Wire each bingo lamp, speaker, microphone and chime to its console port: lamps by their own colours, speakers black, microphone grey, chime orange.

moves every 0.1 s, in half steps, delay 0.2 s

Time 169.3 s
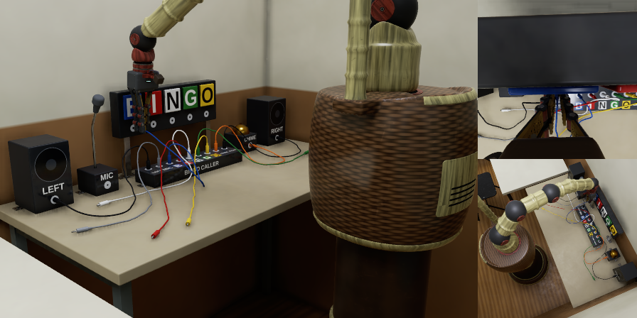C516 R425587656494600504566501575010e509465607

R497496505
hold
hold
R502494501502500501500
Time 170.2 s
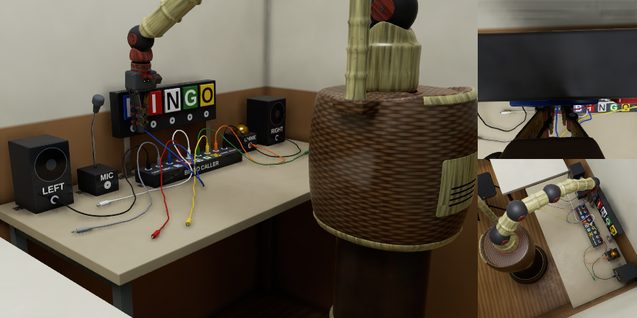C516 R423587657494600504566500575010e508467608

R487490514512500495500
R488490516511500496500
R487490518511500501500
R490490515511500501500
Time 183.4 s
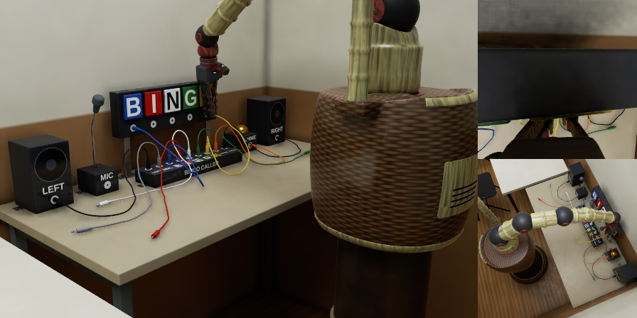C516 R477587722504599514565487575010e531467639

hold
R504496497500500500500
hold
R504496497500500500510
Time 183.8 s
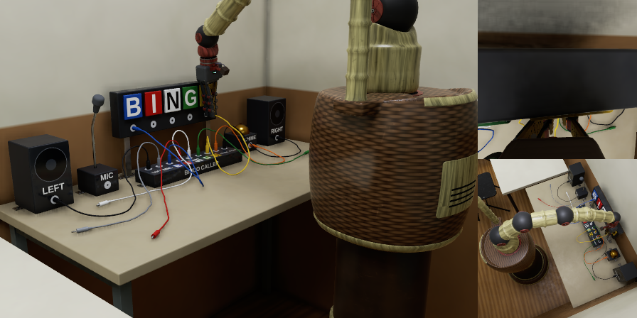C516 R477587722504599514565487575010e532467639

hold
hold
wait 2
R505496498
hold
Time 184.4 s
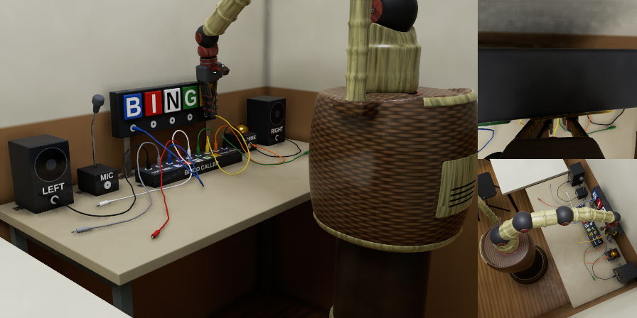C516 R477587722504599514565487575010e532466639

hold
hold
hold
hold
hold
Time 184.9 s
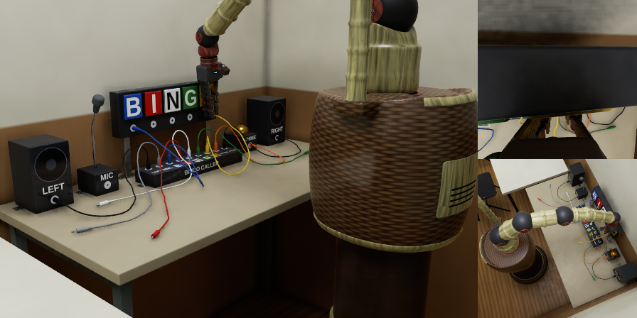C516 R478587721504599514565487575020e532466639

R504496497
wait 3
R504488495
R509480491500502500500
R520468477500508500500
R535460464501516503500
R558458448501524503500
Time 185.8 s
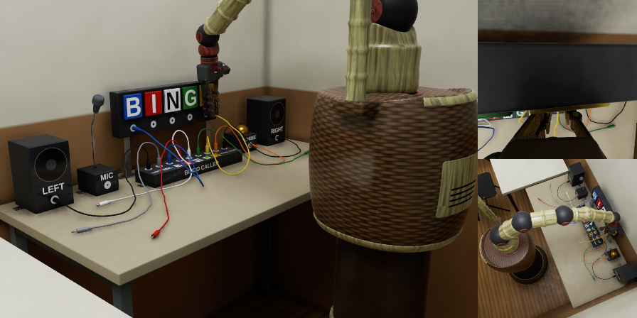C516 R478586721504599514565487574020e532464638

R577462442501534503500
R597478452500542504500
R610494471502546505500
R621514499502550505500
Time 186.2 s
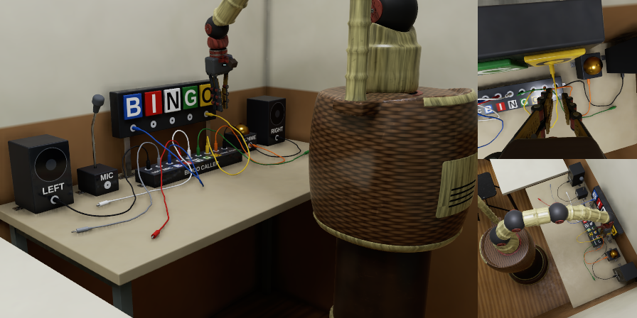C516 R489578711505599515577487562020e539450631

R625526521500550504500
R626536539500550504500
R621542548503550504500
R620548551503548504500
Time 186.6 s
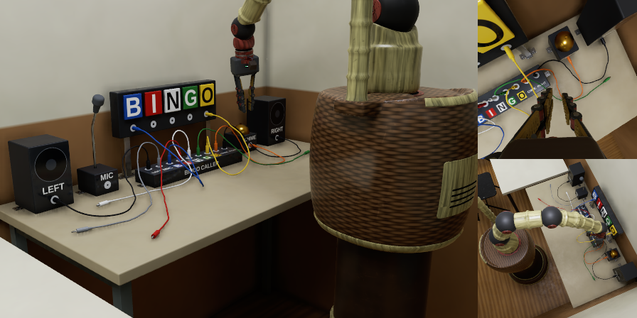C516 R513580709505599514594490532020e551444630

R616552554503548504500
R612554557505550504500
R609556560505550504500
R605562558505548504500
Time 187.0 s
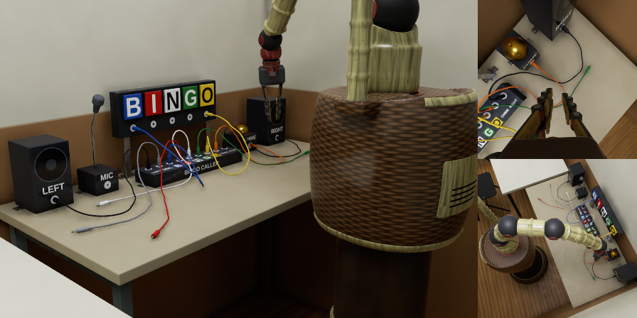C516 R538591720507599513600494497020e562450639

R601566553505546504500
R586562542505542503500
R568552533505534503500
R545538522504524502500
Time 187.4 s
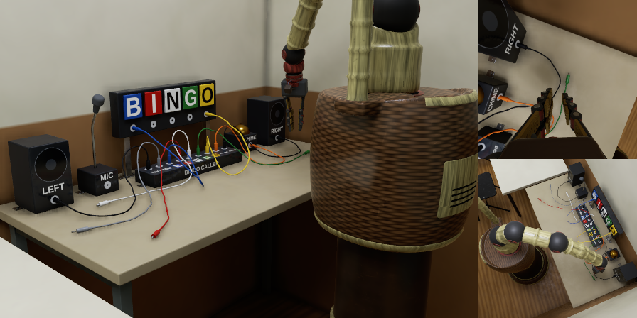C516 R560604733507599512593498463020e572463650

R528524511503516499500
R511508505
hold
hold
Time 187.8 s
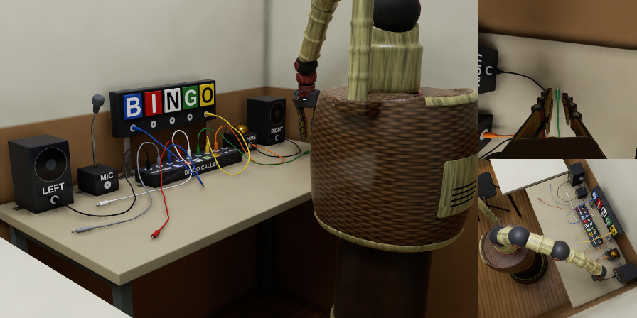C516 R571614738508599512584500445020e577472655

hold
hold
hold
hold
R497496496
